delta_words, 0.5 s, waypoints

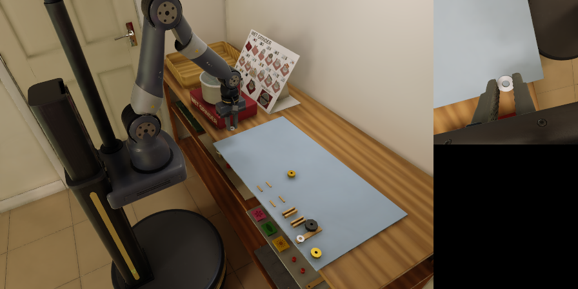R 9 728 963, 0 100 -1, -89 0 -45, 21. Base. Camera 841, -5 65 76, 100 7 0

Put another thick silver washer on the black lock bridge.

R right 17 up 141 away 140 ccw 3 close 21 B500500500
